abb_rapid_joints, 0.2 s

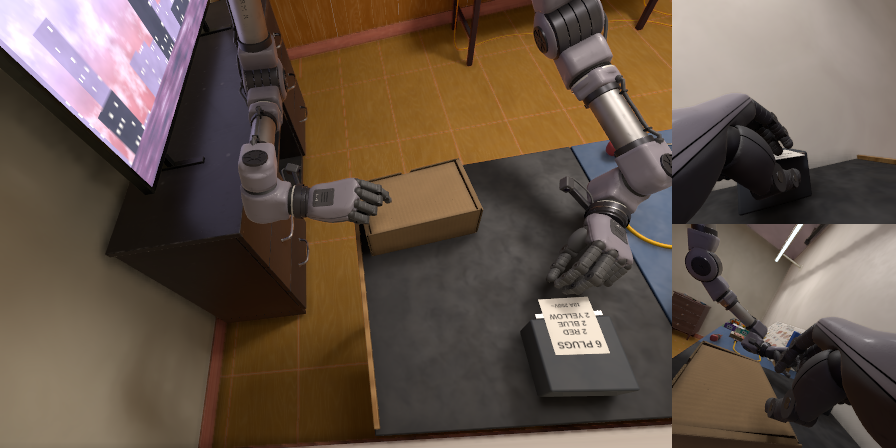R joints -5 9 107 86 -81 -67, 377 -70 138, 1 68 -73, 24 71 66, 20, tips 15 21 125, 22 67 126, 5 44 74, -11 40 66, -27 37 59. L joints 13 19 57 130 -54 -89, 557 211 80, 47 -75 -46, -66 5 -75, 26, tips 15 -27 124, 22 -68 125, 5 -68 125, -11 -41 66, -27 -38 60. Torso joints 555. Base. Camera 765 -69 700, -54 -13 -83, 8 98 -20
T_ROB_R: MoveAbsJ [-4.7,8.7,106.8,85.6,-81.2,-66.8], vmax, fine, tool0;
T_ROB_R: g_MoveTo 19.7;
T_ROB_R: Set_thumb [14.9,20.9,124.5];
T_ROB_R: Set_index [22.3,67.4,126.0];
T_ROB_R: Set_middle [5.0,43.8,73.8];
T_ROB_R: Set_ring [-11.3,39.6,66.4];
T_ROB_R: Set_little [-27.0,37.4,59.3];
T_ROB_L: MoveAbsJ [12.9,18.8,56.8,129.6,-54.4,-88.6], vmax, fine, tool0;
T_ROB_L: g_MoveTo 26.0;
T_ROB_L: Set_thumb [14.9,-26.8,124.2];
T_ROB_L: Set_index [22.3,-67.8,125.2];
T_ROB_L: Set_middle [5.0,-67.8,124.9];
T_ROB_L: Set_ring [-11.4,-40.6,65.7];
T_ROB_L: Set_little [-27.0,-37.5,59.8];
Set_torso [554.9];
Set_base [0.0,0.0,0.0];

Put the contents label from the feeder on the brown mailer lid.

T_ROB_R: MoveAbsJ [-3.8,8.2,106.2,85.4,-83.2,-70.5], vmax, fine, tool0;
T_ROB_R: g_MoveTo 12.8;
T_ROB_R: Set_thumb [14.9,25.9,124.5];
T_ROB_R: Set_index [21.3,60.4,126.0];
T_ROB_R: Set_middle [5.0,43.9,73.4];
T_ROB_R: Set_ring [-11.4,39.5,66.4];
T_ROB_R: Set_little [-27.2,37.6,58.8];
T_ROB_L: MoveAbsJ [13.6,18.8,55.1,130.2,-55.4,-89.8], vmax, fine, tool0;
T_ROB_L: g_MoveTo 28.1;
T_ROB_L: Set_thumb [14.6,-25.2,124.4];
T_ROB_L: Set_index [22.1,-68.8,125.3];
T_ROB_L: Set_middle [5.0,-68.3,124.8];
T_ROB_L: Set_ring [-11.3,-40.6,65.8];
T_ROB_L: Set_little [-27.0,-37.3,60.3];
Set_base [-0.2,-0.1,0.0];
